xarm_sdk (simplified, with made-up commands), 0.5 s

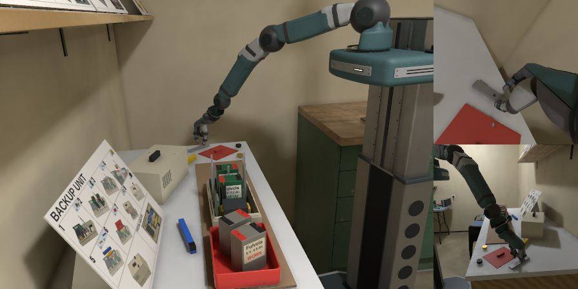R 525 -523 35, 13 7 -99, 48 -88 0, 16, tips 15 24 124, 15 68 125, 6 43 75. Camera 785 1007 587, -20 -92 -35, -97 23 -5
arm.set_servo_cartesian([524.6, -523.0, 34.6, -179.9, -8.5, 28.6])
arm.set_gripper_position(144)
arm.move_thumb(15.2, 24.5, 124.2)
arm.move_index(15.3, 68.3, 124.8)
arm.move_middle(6.1, 43.3, 74.6)

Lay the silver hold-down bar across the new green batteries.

arm.set_servo_cartesian([524.8, -523.2, 12.0, -180.6, -8.5, 28.7])
arm.set_gripper_position(145)
arm.move_thumb(14.7, 24.4, 123.9)
arm.move_index(15.1, 68.6, 124.8)
arm.move_middle(6.0, 43.2, 74.6)
